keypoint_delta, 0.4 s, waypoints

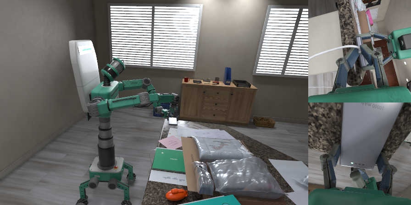R 202 732 1537, 0 100 0, -100 0 7, 76. L 202 733 1594, 57 -1 -82, -1 -100 1, 6. Base. Camera 1655, 1 35 94, 100 -4 0

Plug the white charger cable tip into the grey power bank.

R499502501491499499510500497 L499500500500506500500494500 B501499500
